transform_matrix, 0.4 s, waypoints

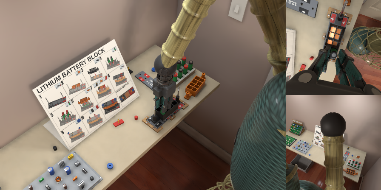R 520 -121 953, -1 0 -100, -94 34 0, 26. Camera 238 683 1964, 28 -60 -75, -91 -42 0
matrix: -0.338 -0.941 -0.006 0.520 -0.941 0.338 -0.003 -0.121 0.005 0.005 -1.000 0.953; gripper: 0.026

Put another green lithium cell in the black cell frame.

matrix: -0.338 -0.941 -0.006 0.521 -0.941 0.338 -0.002 -0.158 0.004 0.005 -1.000 1.000
